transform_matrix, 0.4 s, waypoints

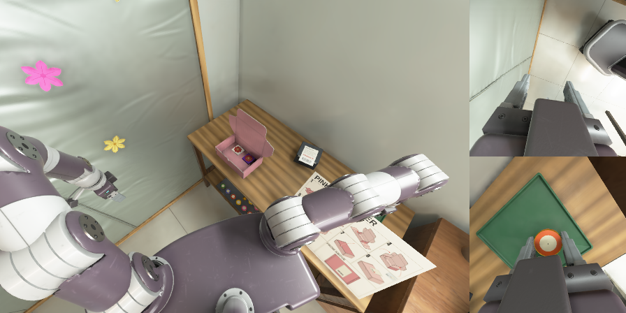R 29 -724 813, -4 -27 -96, -99 13 1, 52. L 429 330 973, 13 5 -99, -86 -50 -13, 70. Base. Head -20 56. Camera 7 -28 1635, 53 -19 -83, -34 -94 0
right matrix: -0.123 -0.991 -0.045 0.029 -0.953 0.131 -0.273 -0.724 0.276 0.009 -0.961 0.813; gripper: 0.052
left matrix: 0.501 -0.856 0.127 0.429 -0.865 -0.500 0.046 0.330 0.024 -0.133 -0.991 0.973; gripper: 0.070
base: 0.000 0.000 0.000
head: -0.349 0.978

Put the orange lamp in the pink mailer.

right matrix: -0.096 -0.992 -0.084 0.106 -0.973 0.111 -0.202 -0.680 0.210 0.063 -0.976 0.855; gripper: 0.042
left matrix: 0.501 -0.856 0.125 0.430 -0.865 -0.500 0.044 0.331 0.025 -0.131 -0.991 0.972
head: -0.347 0.978
